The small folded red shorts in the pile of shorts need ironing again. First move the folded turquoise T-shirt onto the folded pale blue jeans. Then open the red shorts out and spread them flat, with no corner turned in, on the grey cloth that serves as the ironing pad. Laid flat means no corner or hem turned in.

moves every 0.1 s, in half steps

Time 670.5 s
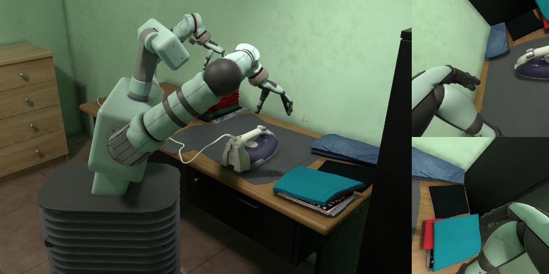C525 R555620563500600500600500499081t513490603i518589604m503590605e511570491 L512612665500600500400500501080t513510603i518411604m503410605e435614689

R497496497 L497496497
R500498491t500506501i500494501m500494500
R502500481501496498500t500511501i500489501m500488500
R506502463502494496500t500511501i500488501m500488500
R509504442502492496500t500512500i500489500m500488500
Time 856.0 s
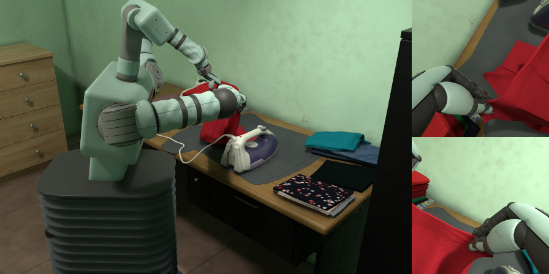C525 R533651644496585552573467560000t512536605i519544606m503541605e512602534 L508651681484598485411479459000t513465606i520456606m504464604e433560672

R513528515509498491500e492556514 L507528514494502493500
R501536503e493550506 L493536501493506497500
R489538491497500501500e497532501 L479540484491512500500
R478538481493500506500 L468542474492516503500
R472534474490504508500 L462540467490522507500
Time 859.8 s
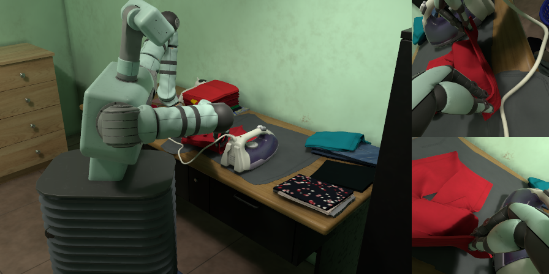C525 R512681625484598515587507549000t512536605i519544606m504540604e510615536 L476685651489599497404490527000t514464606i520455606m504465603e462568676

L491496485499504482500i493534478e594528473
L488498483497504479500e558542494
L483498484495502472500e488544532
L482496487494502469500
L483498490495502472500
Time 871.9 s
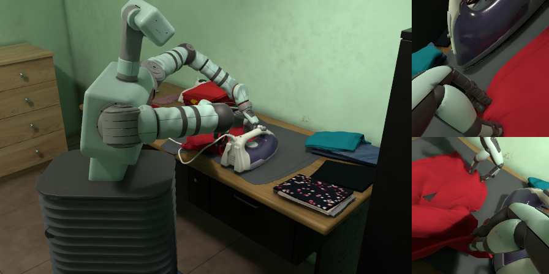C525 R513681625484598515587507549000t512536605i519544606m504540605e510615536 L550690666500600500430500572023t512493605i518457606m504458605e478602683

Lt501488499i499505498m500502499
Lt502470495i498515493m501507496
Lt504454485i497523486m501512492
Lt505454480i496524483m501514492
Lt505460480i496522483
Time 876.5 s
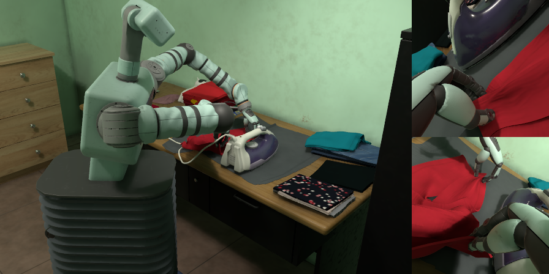C525 R513681625484598515587507549000t512536605i519544606m504540605e510615536 L550689667500600500430500572014t513474604i518447605m504447605e477602684

hold
L497494503t499502500
L495492502
L495488502
L497488503t500501500
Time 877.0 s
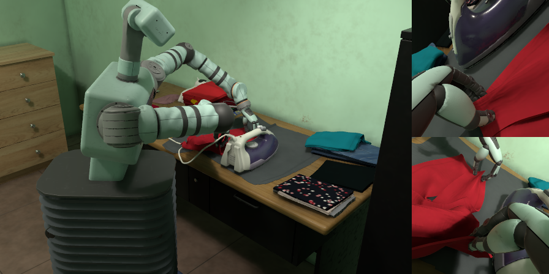C525 R513681625484598515587507549000t512536605i519544606m504540605e510615536 L549688668500600500430500572015t512475604i518447605m504447605e476601684

L497490503t501500500
L496492500t501499500
hold
hold
L499494497t500499500i500501500m500501500
L500492500t500496500i500504500m500505500
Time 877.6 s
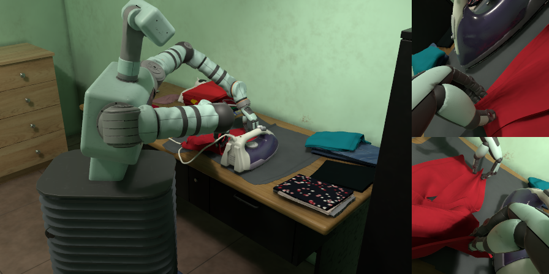C525 R513681625484598515587507549000t512536605i519544606m504540605e510615536 L549687668500600500430500572014t513474604i518447605m504447605e475601684

L500492500t500496500
L500492500t500496500i500505500m500505500
Lt500496500i500505500m500505500
Lt500496500i500505500m500505500
Lt500496500i500505500m500505500
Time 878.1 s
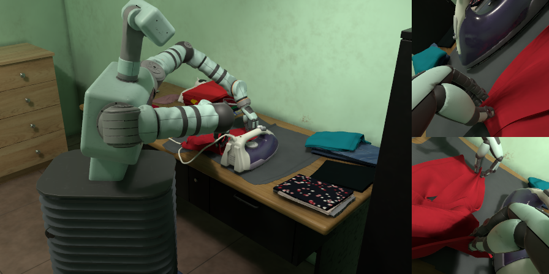C525 R513681625484598515587507549000t512536605i519544606m504540605e510615536 L549687669500600500430500572004t513470605i518453606m504454606e475600684

Lt500494500i500506500m500506500
Li500507498m500507499
Lt500497499i500508498m500507499
Lt502477492i498514494m501509495
Lt504461480i496523488m501515491
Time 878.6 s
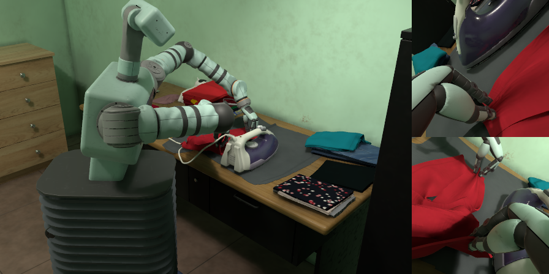C525 R513681625484598515587507549000t512536605i519544606m504540605e510615536 L549687669500600500430500572003t513473606i519457606m503457607e475600684

Lt507451468i495531480m502518487
hold
hold
L500494500501500498500m502519488
L505494502503500497500
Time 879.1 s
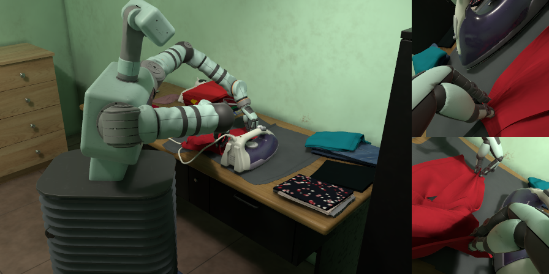C525 R513681625484598515587507549000t512536605i519544606m504540605e510615536 L549686669501600500430501572001t513470606i518457606m503456607e475600684

L510492507504500495500
L513490510504500495500
L514490513507500494500
L514490513507500494500
L509490509504498495500
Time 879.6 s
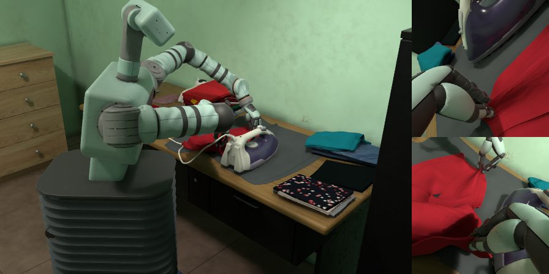C525 R513681625484598515587507549000t512536605i519544606m504540605e510615536 L553685672505600505430500572001t512470606i518457606m503456607e476600684

L506492505
L502494501501500498500
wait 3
L498496499
hold
hold
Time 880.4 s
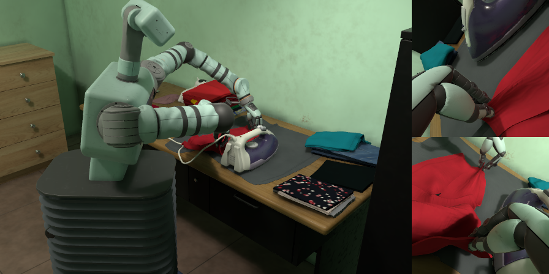C525 R513681625484598515587507549000t512536605i519544606m504540605e510615536 L554685673506600505430501571001t512470606i518457606m503456607e476601684

L499494497503500499500
L499490497
L500486500501500498500
L502484501502500496500
L504484502
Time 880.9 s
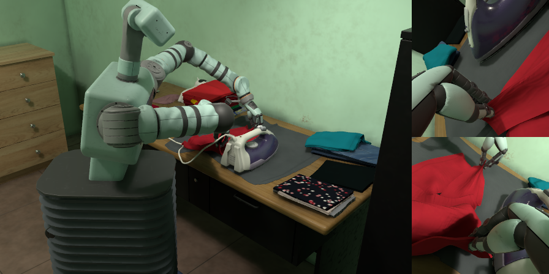C525 R513681625484598515587507549000t512536605i519544606m504540605e510615536 L555682674508599507430501571001t512470606i518457606m503456607e476599684

L502484501503500499500
L500486500503500499500
L500490500
L500492500501500498500
L499494497
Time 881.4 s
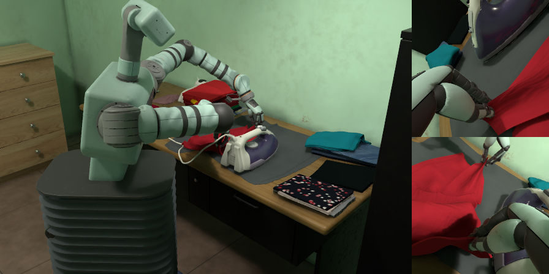C525 R513681625484598515587507549000t512536605i519544606m504540605e510615536 L556681674509599508430501571001t512470606i518457606m503456607e475598684

hold
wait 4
L502496501
L508496506503500499500
L516498514504498495500
L522498519505498494500
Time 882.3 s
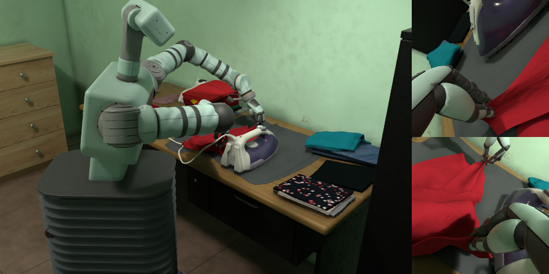C525 R513681625484598515587507549000t512536605i519544606m504540605e510615536 L558681676510599510430500571001t512470606i518457606m503456607e477599683

L529498524507498494500
L533498528508498493500
L536498527508498493500
L536498527508496493500
L534498527508496493500
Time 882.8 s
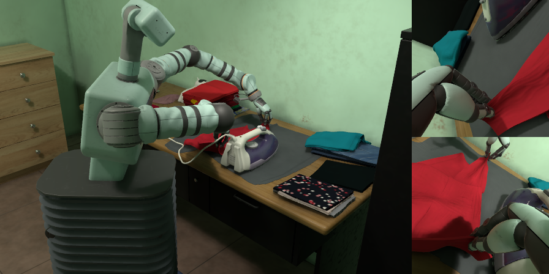C525 R513681625484598515587507549000t512536605i519544606m504540605e510615536 L568681684516597516428500570001t512470606i518457606m503456607e483604681

L530500525508496493500
L527500523508496493500
L524502520507496494500
L519502515507496494500
L516500514
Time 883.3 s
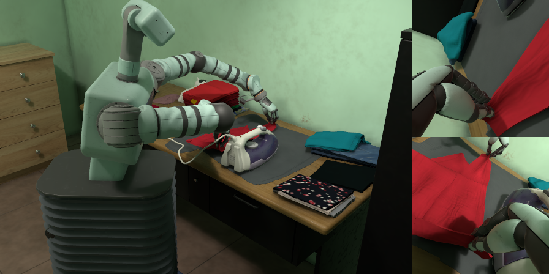C525 R513681625484598515587507549000t512536605i519544606m504540605e510615536 L576683691521595522426500567001t512470606i518457606m503456607e488609678

L511498509503498497500
L506498505503498497500
hold
L498496499
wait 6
L498496499
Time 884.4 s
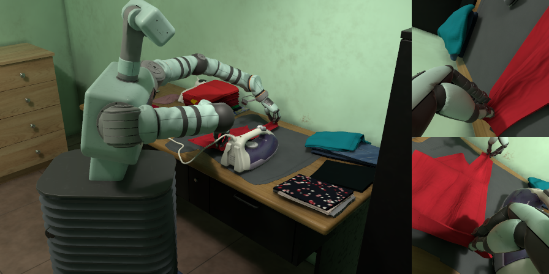C525 R513681625484598515587507549000t512536605i519544606m504540605e510615536 L578684693522595524425500566001t512470606i518457606m503456607e490611676

L497498503
L497500507501502498500
L498502510
L499504513501502498500
L497508512
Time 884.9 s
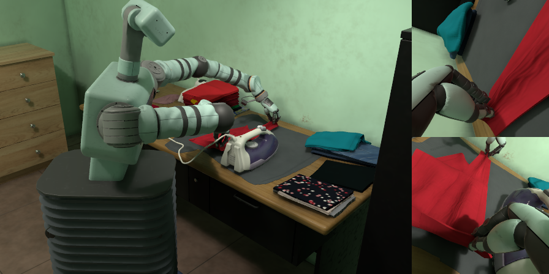C525 R513681625484598515587507549000t512536605i519544606m504540605e510615536 L578685696523594524426501567001t512470606i518457606m503456607e491614675

L496508509501502498500
L496510505
L497510503501502498500
L498508499
L496506498
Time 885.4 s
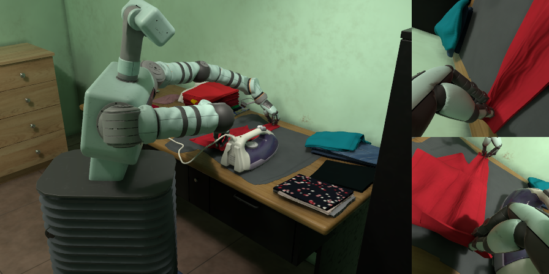C525 R513681625484598515587507549000t512536605i519544606m504540605e510615536 L578688698524594524427502569001t512470606i518458606m503455607e493619673

L496506498501502498500
hold
L496504498500500500500
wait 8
Lt507456472i496527483m502518488
Lt504473486i498513492m501507493
Lt501497497i500494499m500494497
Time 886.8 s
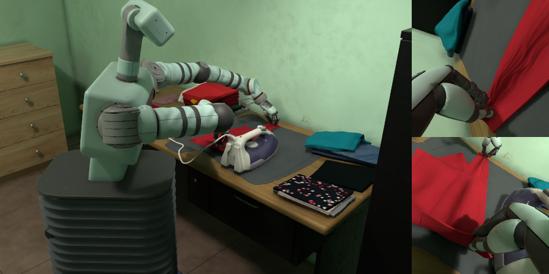C525 R513681625484598515587507549000t512536605i519544606m504540605e510615536 L578688698525594523427502569001t512470605i518457606m503454607e493620673

Lt500508499i499484501m501489498
Lt500510500i499486500m500490499
Lt500512500i498488499
Lt500505500i499494499m500497500
hold
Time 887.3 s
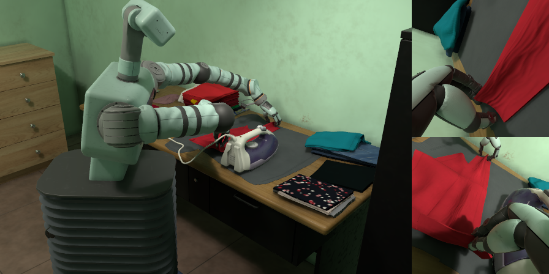C525 R513681625484598515587507549000t512536605i519544606m504540605e510615536 L578690698525594524428502569024t512479604i517441605m503443605e493620673

Li500501501
L495496496i501503501m500501500
hold
L494496495t500499500
hold
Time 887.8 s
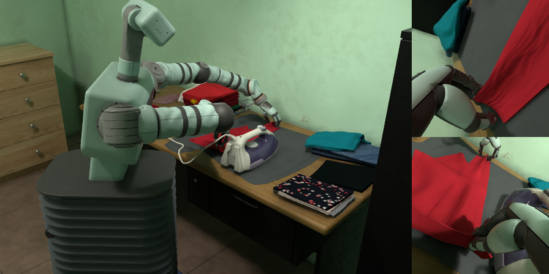C525 R513681625484598515587507549000t512536605i519544606m504540605e510615536 L578690698525594524428502569022t513479604i518443606m503444605e492620674

L495496496
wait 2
Li500500499
hold
L495494496
hold
L495494496
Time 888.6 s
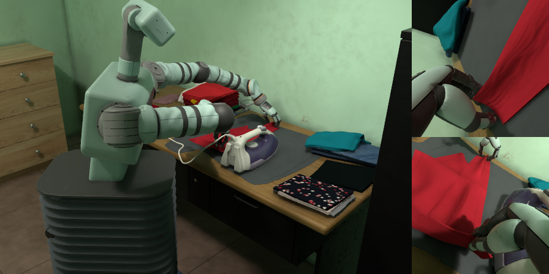C525 R513681625484598515587507549000t512536605i519544606m504540605e510615536 L578690698525594524428502569022t513478604i518443605m503444605e492619674

hold
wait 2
L495496496498500499500t500506500i500495500m500494500
L495496498495500496500t500511500i500489500m500489500
L494498499494500493500t500516501i500484501m500484500
L493498501494500493500t500517500i500483500m500483500
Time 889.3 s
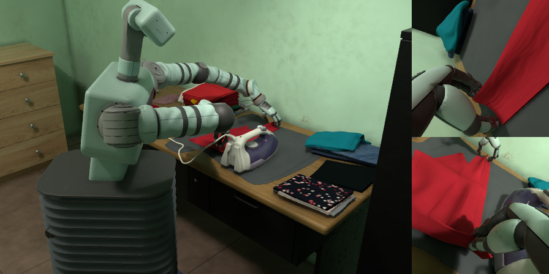C525 R513681625484598515587507549000t512536605i519544606m504540605e510615536 L578690698528594521428506569040t512487604i518434605m503434605e491620674

L494496499
L495498498499500497500t501509500i500494500
Lt500503500m500498500
L495496498500500500500
Lt501500500
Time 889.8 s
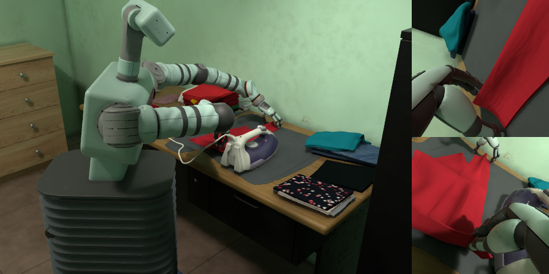C525 R513681625484598515587507549000t512536605i519544606m504540605e510615536 L577690698530594519428509569064t512499605i518422605m503422605e491622674

L495496498
hold
L495494498502500501500t501501500
L494494499
hold
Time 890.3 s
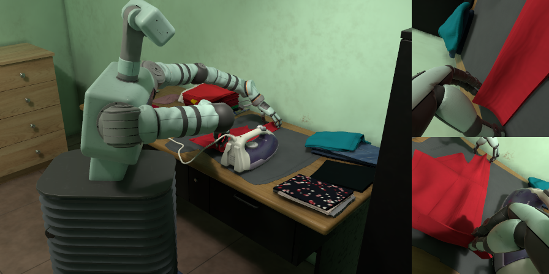C525 R513681625484598515587507549000t512536605i519544606m504540605e510615536 L577690698529594520428508569064t513499605i518422606m503422605e490621675

hold
L495496498
hold
hold
L496494498
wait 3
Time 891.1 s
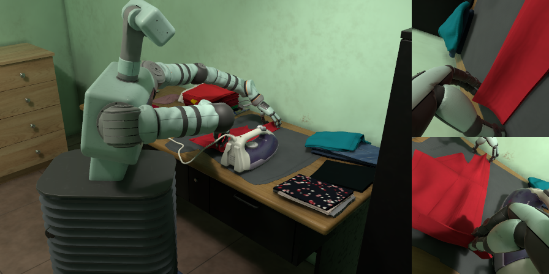C525 R513681625484598515587507549000t512536605i519544606m504540605e510615536 L576690699529594520428508569064t513499605i518422606m503422605e490621675

L495492496501502503500t500496500i500505500m500505500
L496490494502502505500t500490500i500510500m500511500
L497488492501504507500t500495500i500503500m500502500
L495486491501504507500t501480498i499512499m500506499
L492490488500504504500t500499500i500503500m500503500
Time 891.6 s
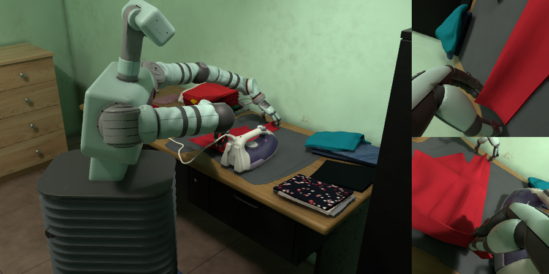C525 R513681625484598515587507549000t512536605i519544606m504540605e510615536 L576689698525595520429504571048t513490605i518430606m503428605e492620674

L490494484t500498500i500504500m500505500
L488494483t499504500
L488496483
L490500484
L492502488
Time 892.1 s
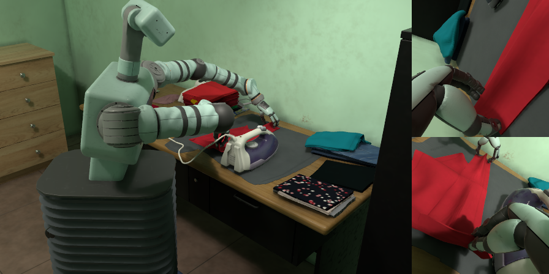C525 R513681625484598515587507549000t512536605i519544606m504540605e510615536 L574689695525595520430503571042t513488604i518434605m503433605e488617677

L494504493
L495504496
hold
hold
hold
Lt501503501i500497500m500497500
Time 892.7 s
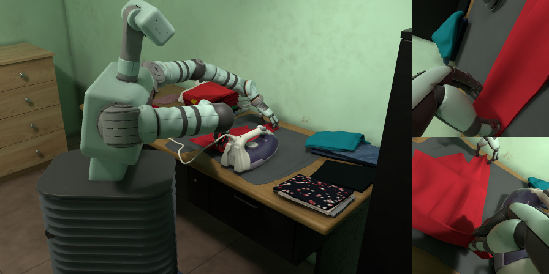C525 R513681625484598515587507549000t512536605i519544606m504540605e510615536 L574690694525595520430503571042t512488604i517434605m503433605e488617677

L496498498t501509501i501490500m500492500
Lt502517500i501482499m500486500
Lt502520498i501479498m500487500
Lt502519497i500483497
Lt502514497i500494499
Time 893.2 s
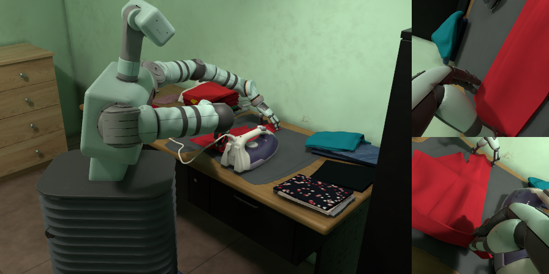C525 R513681625484598515587507549000t512536605i519544606m504540605e510615536 L574690694524595520430503572080t512507604i518411604m503418605e488617677

Lt502509498i500503501
L496496500t502505499i500506502
L496496500500500500500t502502500i500506502
L496496500t501498501
L494496499t500486503i499507501m500503500
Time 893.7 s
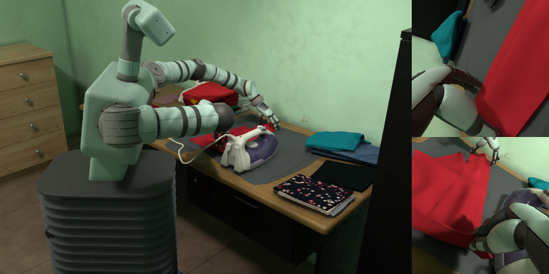C525 R513681625484598515587507549000t512536605i519544606m504540605e510615536 L573690695524595520430503572080t513510603i518417606m503418605e488617677

L493498501t500472504i499515502m500508500
Lt501458500i499525500m500513499
L496498498t502463498
L496500498t503481497i500509499m500505500
Lt502482492i500517496m500519499
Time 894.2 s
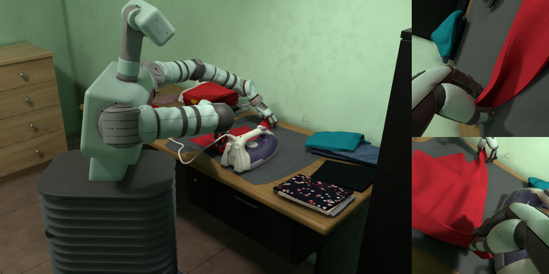C525 R513681625484598515587507549000t512536605i519544606m504540605e510615536 L573691695524595520430503571022t513470604i517440606m503430605e488617677

L496496500t501493496i500513497m500520499
L494496499t500499499i500510498m500516499
Lt500505501i501503499
Lt499505502
Lt499504501i500501500m500501500
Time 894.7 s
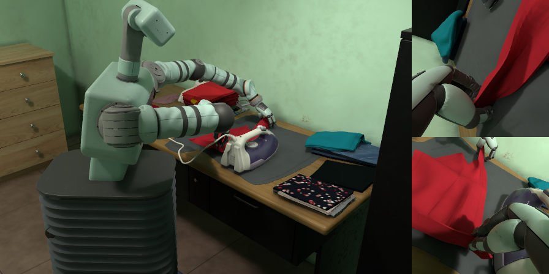C525 R513681625484598515587507549000t512536605i519544606m504540605e510615536 L572691696524595520430503572009t513470603i518448605m503448604e487617677

Lt499503501i500501500
hold
Lt500502501i500501500
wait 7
L496496498t500504500i500498500m500497501
Lt500514501i500488501m500487502
L496496498t500522500i500479500m500478501
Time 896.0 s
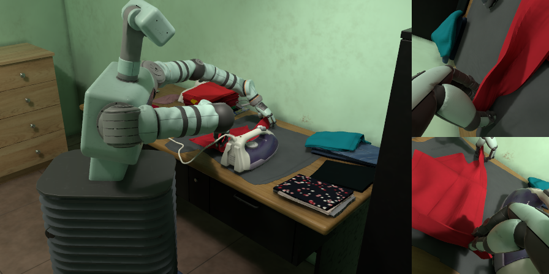C525 R513681625484598515587507549000t512536605i519544606m504540605e510615536 L572691696524595520430503572026t513480605i518441606m503441606e487617677

Lt500521500i500479500m500479500
L496496498498500499500t500516499i500482499m500486499
Lt500511499i500492499
L495496498t500508499i500499500
hold
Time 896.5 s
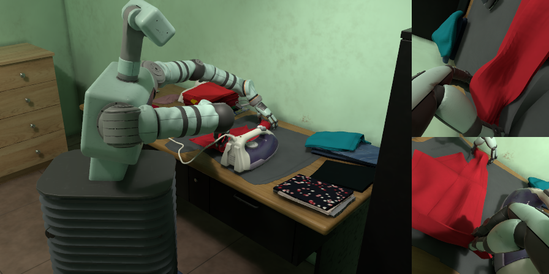C525 R513681625484598515587507549000t512536605i519544606m504540605e510615536 L572691696525595519430504572064t512500604i518422605m503424605e487618677

L496494498
L496494498499500497500
L496496498t501502500
L496496498t501500500
L496496498
Lt501500500
L496496498t500499500
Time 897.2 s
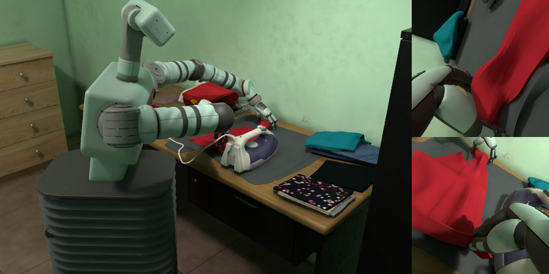C525 R513681625484598515587507549000t512536605i519544606m504540605e510615536 L572690696525595518430505571064t513500604i518423606m503423605e487618678

hold
L496496498498500499500
Lt500499500
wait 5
Lt501499500
hold
L495490496
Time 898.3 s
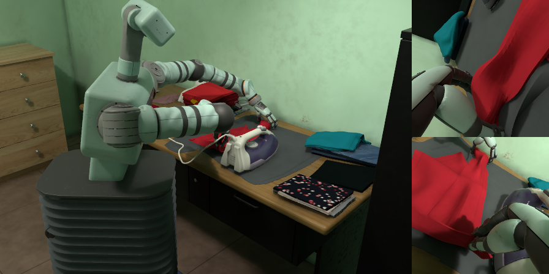C525 R513681625484598515587507549000t512536605i519544606m504540605e510615536 L572690697526595518430505571062t513498604i518423606m503423605e487618678

L495482496500498500500
L494470493499498502500
L493458492498498504500
L493454492498496504500t499500500
L493456492
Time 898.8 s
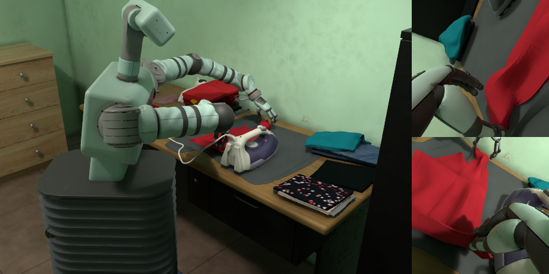C525 R513681625484598515587507549000t512536605i519545606m504540605e510615536 L571683696523596518428504570062t513498604i518423606m503423605e484611680

L494466495499498502500
L495478496
L497488497
hold
hold
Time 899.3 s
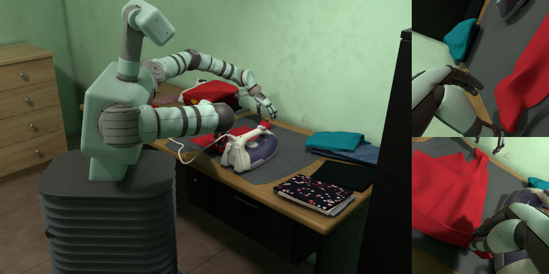C525 R513681625484598515587507549000t512536605i519545606m504540605e510615536 L570678695522596517428504569062t512498604i518423606m503423605e483608681

L497494497
hold
hold
Le500520500
Le492534503
Le492538503
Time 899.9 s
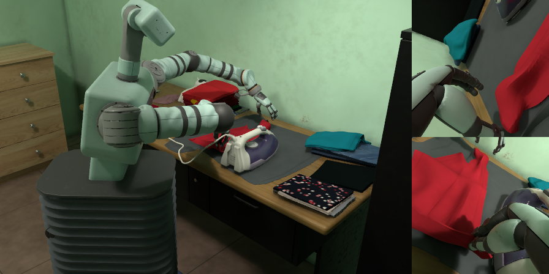C525 R513681625484598515587507549000t512536605i519545606m504540605e510615536 L570678695522596517428504569062t512498604i518423606m503423605e481610682

Le491540500
Le492540498
L497496497e497542497
Le498544495
Le500546491
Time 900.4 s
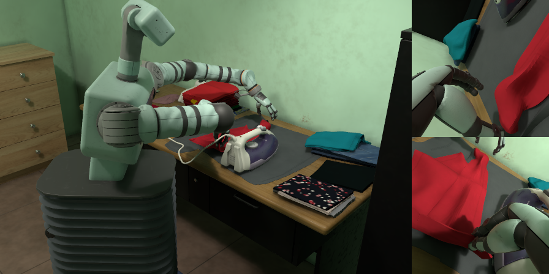C525 R513681625484598515587507549000t512536605i519545606m504540605e510615536 L570678695522596517428504569062t512498604i518423606m503423605e478620682

Le502546490
Le506546487
Le507548484
L499494497e512546479
Lt500495500i500503500m500504500e512540479
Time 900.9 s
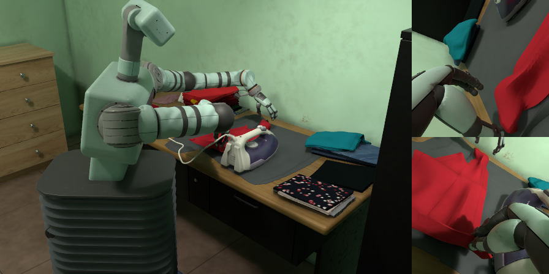C525 R513681625484598515587507549000t512536605i519545606m504540605e510615536 L570678695522596517428504569062t512498604i518423606m503423605e478633679

L494494499500494500500t500494500i500504500m500505500
L490494502499490502500t500494500m500505500
L487490505498484504500t500495500i500504500m500505500
L482490505497476503500t500495500i500504500m500505500
L478490505495472502500t500495500i500504500m500505500
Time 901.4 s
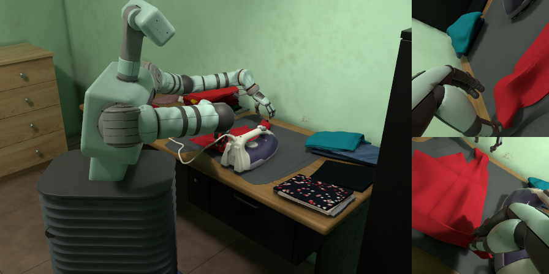C525 R513681625484598515587507549000t512536605i519545606m504540605e510615536 L567678696518597518419504559048t513490604i518429606m503430605e474635679

L475488506494468504500t500496500i500504500m500505500
L474488508493468506500t500496500i500505500m500505500
L474488508493468506500t500496500i500505500m500505500e478504505
L474488508496466505500i500505500m500505500
L474490508496466505500t500496500i500506500m500505500
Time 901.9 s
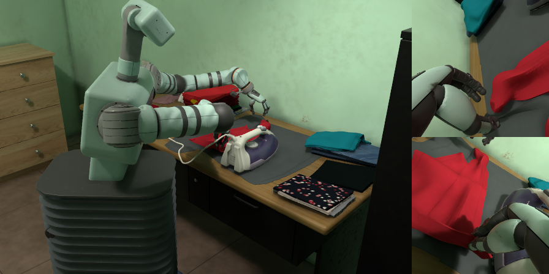C525 R513681625484598515587507549000t512536605i519545606m504540605e510615536 L561676699508598516405502532035t513485604i517435606m503438605e465636682

L473494510494468504500i500506500m500505500
L473498512492468503500t500496500i500506500m500505500
L473502512493466501500t500496500i500506500m500505500
L473506512493468501500t500496500i500506500m500505500
L472510513494468499500t500496500i500506500m500505500
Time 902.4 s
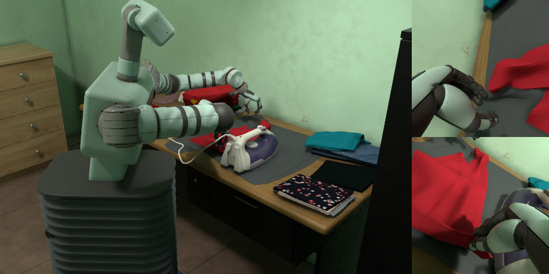C525 R513681625484598515587507549000t512536605i519545606m504540605e510615536 L554677703501599511400501501022t513480604i517444606m503445605e458636684

L472514513494466499500t500496500i500506500m500505500
L472514513494466499500t500496500i500506500m500506500
L471514515492468498500t500496500i500506500m500506500
L471514515493468497500t500496500i500507500m500506500e485530489
L474514514495468498500t500496500i500507500m500506500e494552475
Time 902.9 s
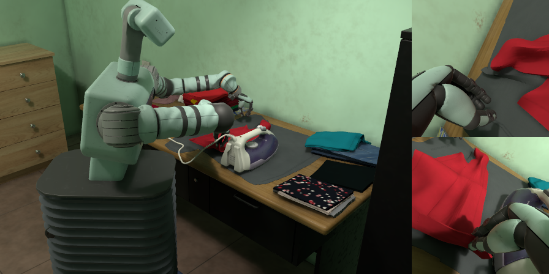C525 R513681625484598515587507549000t512536605i519545606m504540605e510615536 L546681707500600504405502469008t513474604i517453606m503453606e452641683

L475512511494472499500t500495500e502558468
L479510508496476500500t500495500e504550471
L485506504497484501500t500495500e507534479
L490502502500490500500t500495500e507520485
Lt500495500m500501500
